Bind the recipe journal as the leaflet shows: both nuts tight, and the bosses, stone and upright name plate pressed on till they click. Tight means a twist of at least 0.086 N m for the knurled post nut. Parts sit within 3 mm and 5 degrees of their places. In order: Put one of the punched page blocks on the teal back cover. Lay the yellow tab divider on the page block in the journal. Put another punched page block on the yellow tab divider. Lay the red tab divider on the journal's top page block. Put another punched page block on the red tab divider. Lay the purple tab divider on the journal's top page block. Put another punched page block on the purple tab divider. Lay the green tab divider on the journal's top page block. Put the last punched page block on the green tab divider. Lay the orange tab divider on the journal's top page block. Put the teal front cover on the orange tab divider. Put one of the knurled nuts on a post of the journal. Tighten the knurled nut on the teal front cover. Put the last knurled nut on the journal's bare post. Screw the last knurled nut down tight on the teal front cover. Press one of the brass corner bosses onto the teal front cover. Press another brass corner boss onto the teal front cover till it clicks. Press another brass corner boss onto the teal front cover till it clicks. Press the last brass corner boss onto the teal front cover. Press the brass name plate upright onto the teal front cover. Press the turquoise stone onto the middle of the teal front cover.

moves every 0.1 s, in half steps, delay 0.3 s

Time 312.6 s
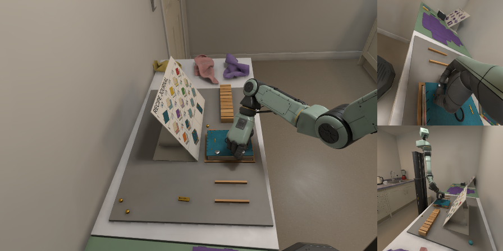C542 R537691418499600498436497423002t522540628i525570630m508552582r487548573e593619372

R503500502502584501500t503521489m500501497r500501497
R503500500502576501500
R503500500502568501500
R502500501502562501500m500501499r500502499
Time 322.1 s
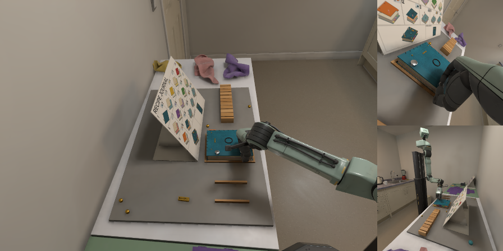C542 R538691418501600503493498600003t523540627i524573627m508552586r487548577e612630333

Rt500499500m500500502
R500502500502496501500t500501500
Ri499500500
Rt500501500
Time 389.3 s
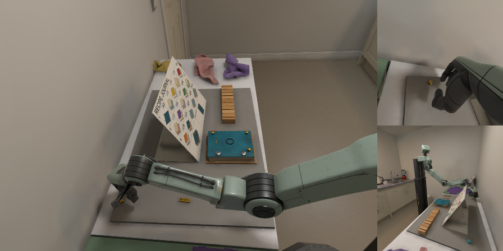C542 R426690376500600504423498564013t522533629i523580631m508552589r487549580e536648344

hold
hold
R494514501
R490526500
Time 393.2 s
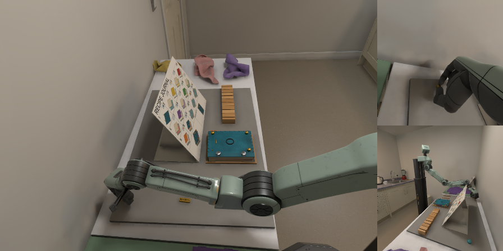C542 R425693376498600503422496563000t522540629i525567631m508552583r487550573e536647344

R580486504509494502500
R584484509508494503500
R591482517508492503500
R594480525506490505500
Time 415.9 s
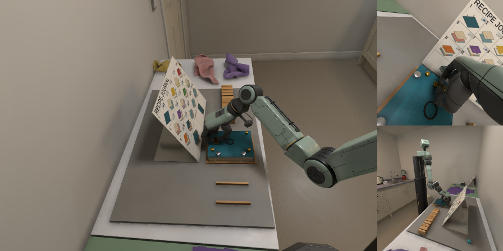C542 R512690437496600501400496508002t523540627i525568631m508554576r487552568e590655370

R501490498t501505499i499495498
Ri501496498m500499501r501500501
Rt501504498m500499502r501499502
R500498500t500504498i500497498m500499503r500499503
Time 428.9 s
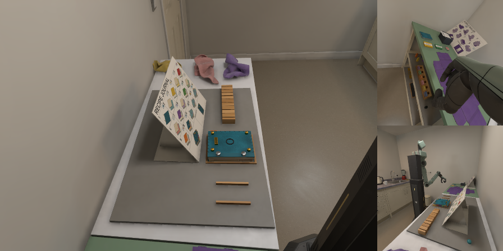C542 R564668255500600500421500439013t522533629i523579631m508552590r486549580e638666314

B499500515
R499500502 B499500510
B499500505
hold
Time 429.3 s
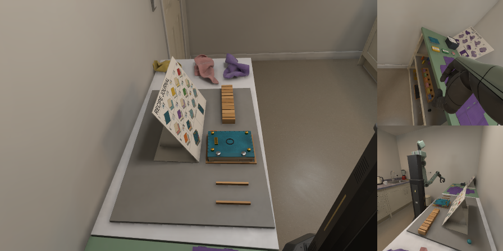C542 R571668250500600500426500433013t522533629i523579631m508552590r486549580e641666315

B496500500
B491500499
B487500500
B482500501
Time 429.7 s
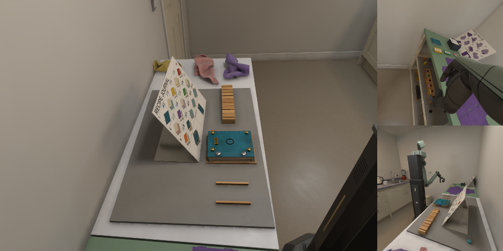C542 R573668248500600500428500431013t522533629i523579631m508552590r486549580e641666315

B477500501
B473500502
B469500502
B465500502
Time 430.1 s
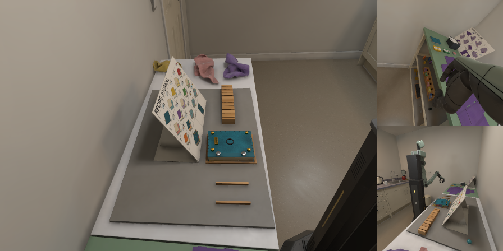C542 R573668254500600500427500431013t522533629i523579631m508552590r486549580e642666321

B461500501
B457500501
B454500500
B451500500
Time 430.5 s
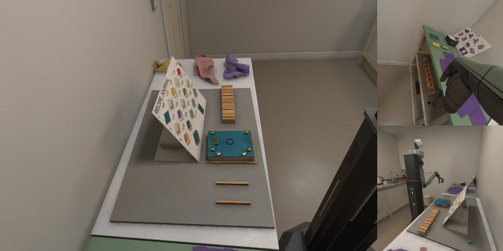C542 R575668267500600500427500431013t522533629i523579631m508552590r486549580e644666334

B448500500
B445500500
B442500500
B440500500
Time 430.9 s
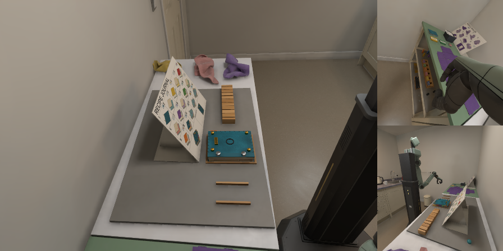C542 R578668288500600500427500431013t522533629i523579631m508552590r486549580e647666354

B439500500
B437500500
B435500500
B434500500
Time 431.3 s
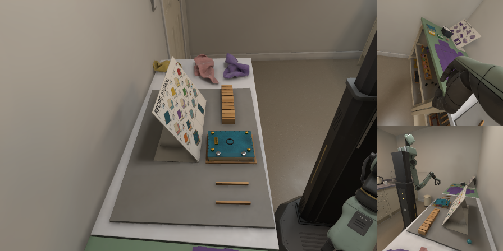C542 R581668313500600500427500431013t522533629i523579631m508552590r486549580e650666379

B434500500
B435500500
B435500500
B435500500
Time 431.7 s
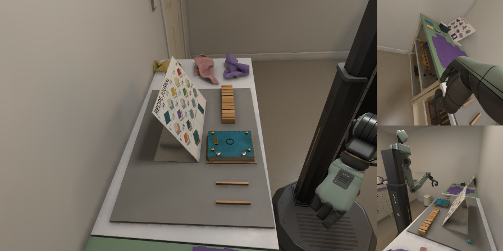C542 R585668341500600500427500431013t522533629i523579631m508552590r486549580e654666408

B435500499
B436500499
B438500500
B441500500
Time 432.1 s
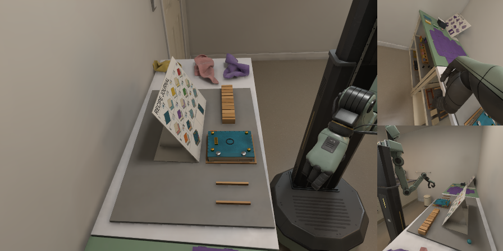C542 R589668370500600500427500431013t522533629i523579631m508552590r486549580e658666436

B442500500
B444500500
B448500500
B450500500
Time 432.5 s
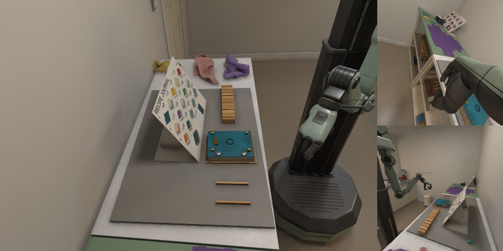C542 R593668398500600500427500431013t522533629i523579631m508552590r486549580e662666464

R500500497 B453500500
B457500500
B461500500
B465500500
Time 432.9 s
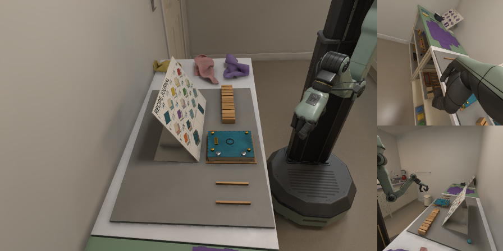C542 R596668421500600500427500431013t522533629i523579631m508552590r486549580e665666487

B469500500
B473500500
B477500500
B482500500
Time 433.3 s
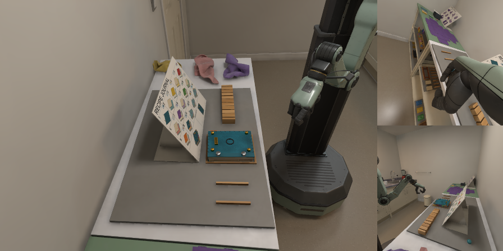C542 R598668439500600500427500431013t522533629i523579631m508552590r486549580e667666505

B487500499
B491500499
hold
B499500498
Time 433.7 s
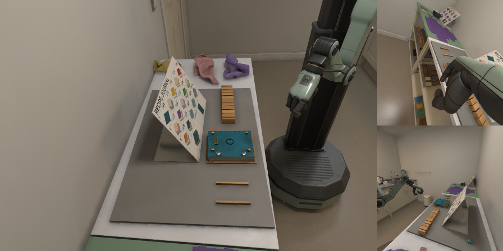C542 R600668449500600500427500431013t522533629i523579631m508552590r486549580e669666515

B501500494
B501500488
B501500483
B501500478
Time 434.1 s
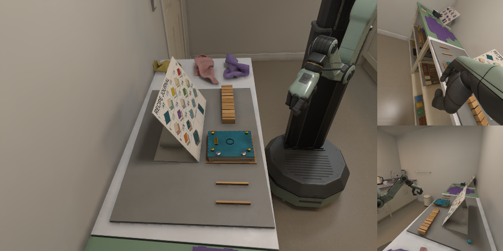C542 R600668451500600500427500431013t522533629i523579631m508552590r486549580e669666517

R499500502 B501500474
B502500470
B502500465
B502500460
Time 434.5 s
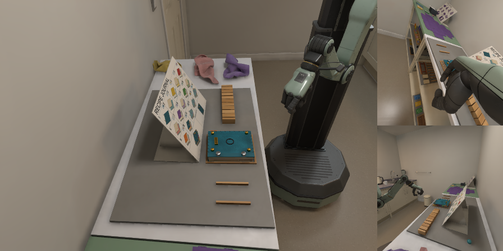C542 R596668455500600500424500435013t522533629i523579631m508552590r486549580e668666517

B503500457
R499500502 B503500453
B503500449
B503500446
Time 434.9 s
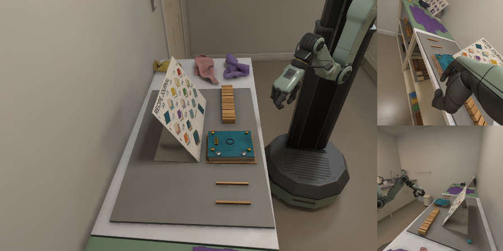C542 R586668463500600500418500443013t522533629i523579631m508552590r486549580e665666518

B503500443
B504500440
B504500438
R500500500 B504500436
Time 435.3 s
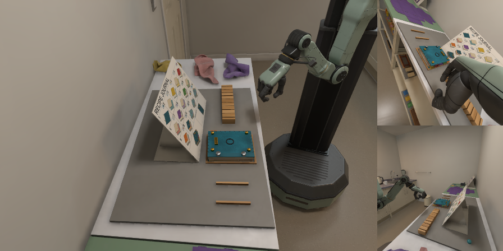C542 R575668477500600500410500457013t522533629i523579631m508552590r486549580e661666519

B504500434
B504500432
B504500431
B504500431
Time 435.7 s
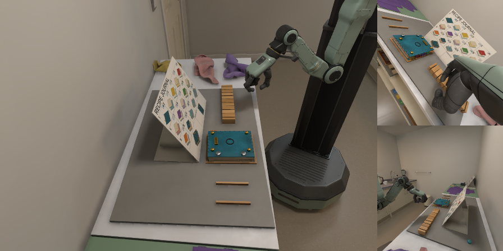C542 R564668496500600500403500474013t522533629i523579631m508552590r486549580e656666522

B504500430
B504500430
B504500430
B504500432
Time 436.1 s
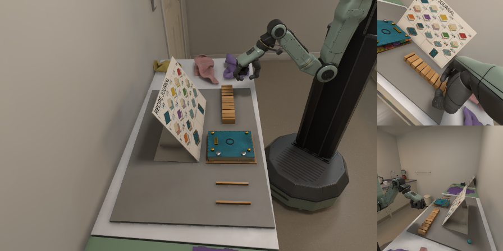C542 R556668520500600500400500495013t522533629i523579631m508552590r486549580e652666525

B504500433
B504500434
B504500435
B504500438
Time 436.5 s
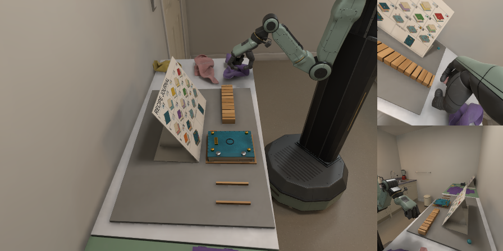C542 R554668545500600500401500517013t522533629i523579631m508552590r486549580e648666530

B504500441
B504500443
B503500446
B503500450
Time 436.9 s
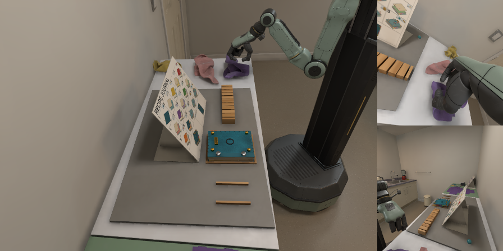C542 R556668568500600499407500536013t522533629i523579631m508552590r486549580e646666534

B503500454
B503500458
B502500462
B502500466
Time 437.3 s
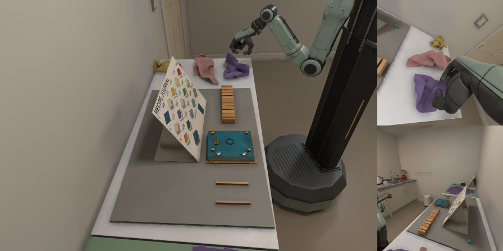C542 R562668587500600500414500551013t522533629i523579631m508552590r486549580e644666539

B502500470
B502500475
R498500499 B501500480
B501500485
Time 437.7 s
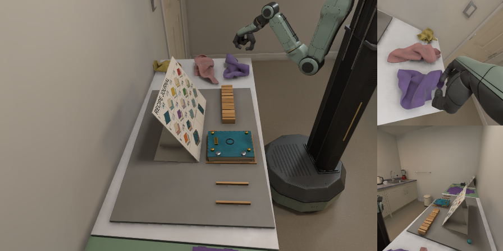C542 R568668600500600500421500561013t522533629i523579631m508552590r486549580e644666542

R500500497 B501500491
B500500496
hold
R500498500
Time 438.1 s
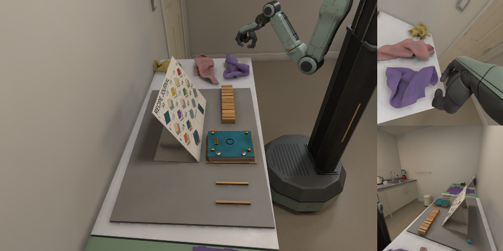C542 R571668606500600500425500566013t522533629i523579631m508552590r486549580e644666544

hold
hold
R497500498
R477504487500494500500t500497500i500504500
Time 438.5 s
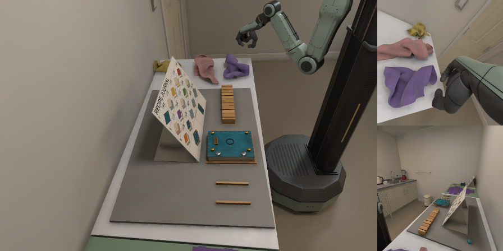C542 R572668607500600500426500567013t522533629i523579631m508552590r486549580e644666544

R456508476500488500500t500494500i499506500
R431512465500484500500
R415516457500480503500
R410518453500478503500
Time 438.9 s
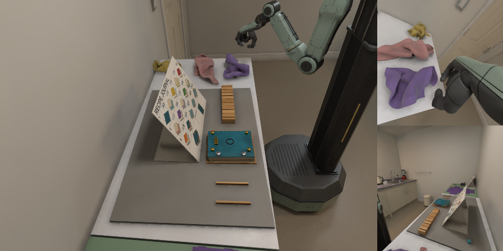C542 R570668606500600500424500565014t522533629i523580631m508552590r486549580e643666544

R411516452499478502500
R409516450499478502500
R408516452500478503500
R408516452500478503500
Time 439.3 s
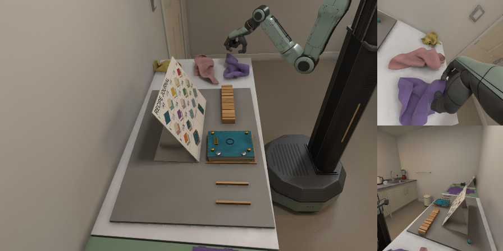C542 R553672597500600500416500554022t522528629i522585631m508552590r486549580e638665546

R408516452500478503500
R411516452499478504500
R409514450499478504500
R408514452500476503500
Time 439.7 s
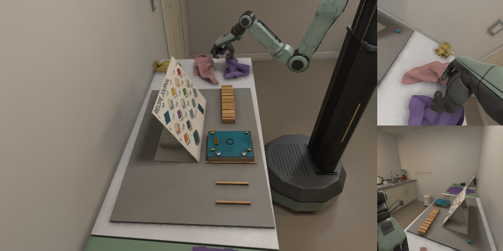C542 R533675586500600500408500539022t522528629i522585631m508552590r486549580e628663548

R408514452500476503500
R408516452499478504500
R408514452499478504500
R410514453500478503500
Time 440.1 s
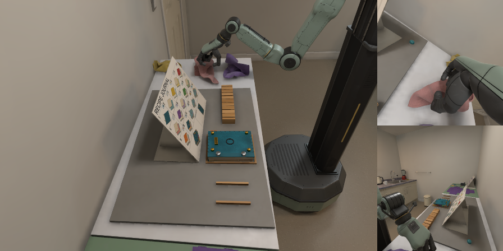C542 R512679575499600500403499523022t522528629i522585631m508552590r486549580e616660549

R410514453500478503500
R410514453499478504500
R410514453499478504500
R413514456500480503500
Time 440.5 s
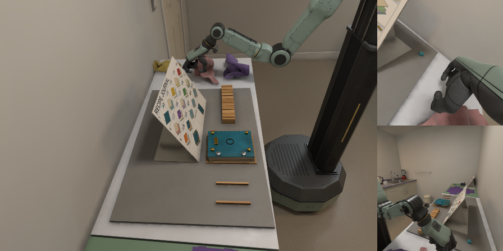C542 R492682564499600500400499506022t522528629i522585631m508552590r486549580e602654549

R419512458500482503500
R430510463499484504500
R440510469499486504500
R447510474499486504500
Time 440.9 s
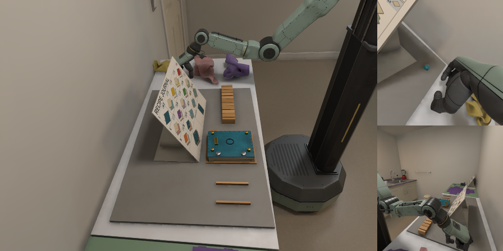C542 R473686554499600500401499489022t522528629i522585631m508552590r486549580e586643548

R453510479500488503500
R461512482499492502500
R473510489499494502500
R490504497500498503500
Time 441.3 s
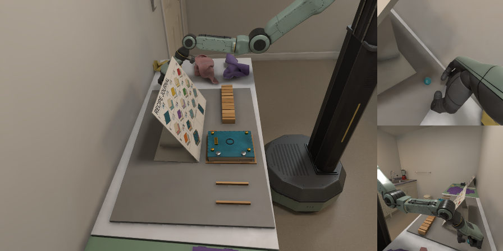C542 R459688546498600499403498477022t522528629i522585631m508552590r486549580e573631547

hold
hold
hold
hold
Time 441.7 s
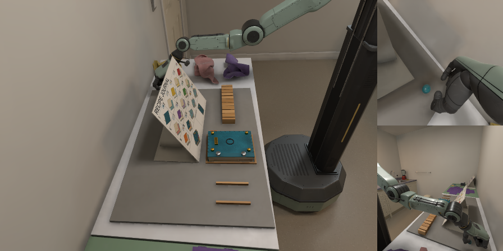C542 R453690543498600499404498473022t522528629i522585631m508552590r486549580e566622547

hold
R499500502
hold
hold
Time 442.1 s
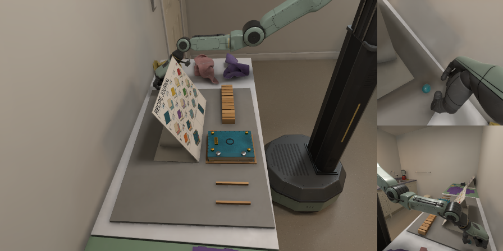C542 R453691543497600499404497473022t522528629i522585631m508552590r486549580e567623547

hold
R508498493500494500500
R515496487500488500500
R515500487500488500500
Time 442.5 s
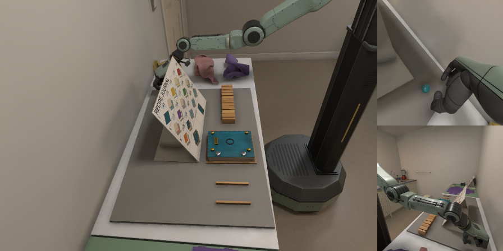C542 R453691544497600499404497473022t522528629i522585631m508552590r486549580e567622547

R511504489500490500500
hold
R501502498
hold
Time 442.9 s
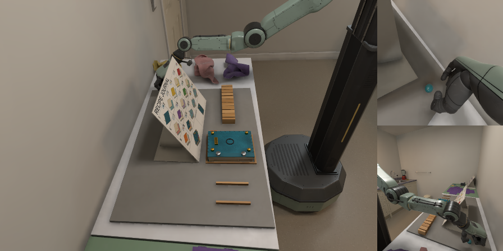C542 R455690542497600499406497467022t522528629i522585631m508552590r486549580e569625547

hold
hold
hold
hold
R500498500
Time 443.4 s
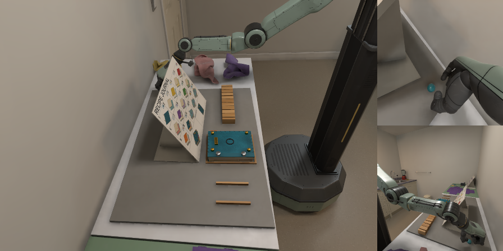C542 R456691541497600499406497465022t522528629i522585631m508552590r486549580e569626547

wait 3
R505512491
R506524482
R507526485
R505522491
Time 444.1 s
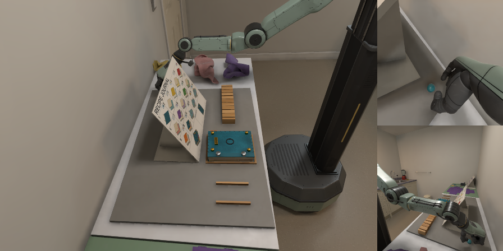C542 R456691541497600499406497465022t522528629i522585631m508552590r486549580e569626547

R502520497
R500518500
hold
hold
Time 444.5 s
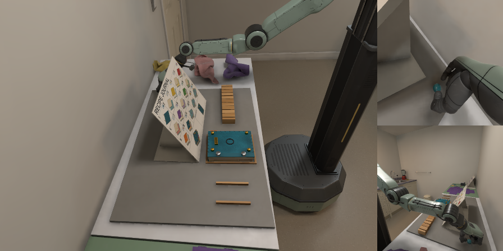C542 R457696538497600499406497465022t522528629i522585631m508552590r486549580e570627545

hold
hold
Rt500504500i501496500
Rt500505500i501495500
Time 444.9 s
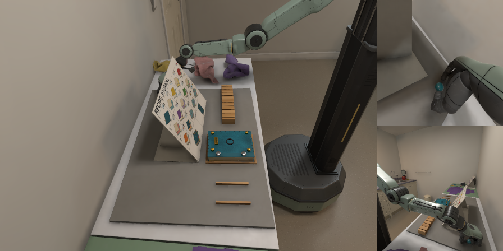C542 R457698538497600499406497465022t522528629i522585631m508552590r486549580e569626545

Ri501495500
Ri501495500
Ri501495500
Rt500502500i500495500
Rt500503500i500495500
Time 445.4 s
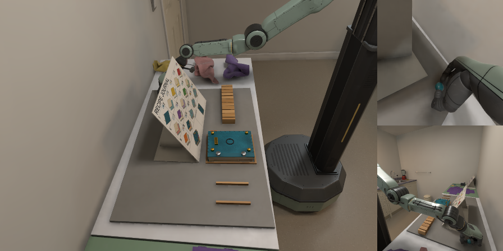C542 R457698538497600499406497465016t522532629i523581631m508552590r486549580e569626545

Rt500504500i500495500
Rt500504500i501495500
Rt500500499i500498499
Rt500501498i500497498m500500497r500500498
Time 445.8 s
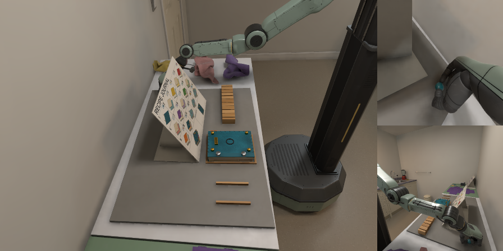C542 R457698538497600499406497465010t522534629i524575631m508552590r486549580e569626545

Rm500500496r500500496
Rt500504499i501497499
Rt500503499m500500496r500500496
hold
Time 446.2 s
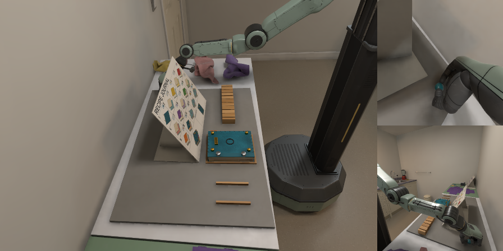C542 R457698538497600499406497465010t522534629i524573631m508552589r486549579e569626545

hold
R500490500
R503478500
R515470504499498502500
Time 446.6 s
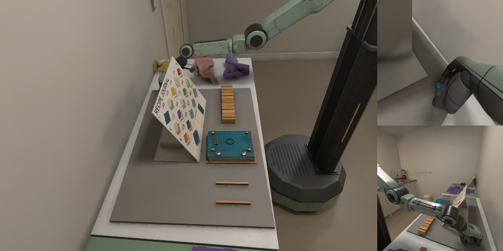C542 R457698538497600499406497465009t522535629i524574631m508553584r486549574e569626545

R529470508496496502500
R545472510495496504500
R555474510495496504500
R559476508495494504500
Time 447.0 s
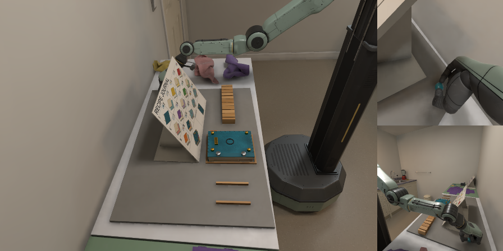C542 R458694538496600499407496464009t523535629i524574632m508552583r486549574e572630545

R567472509492492504500
R577472509492490504500
R586470503491488505500
R595466495490486507500
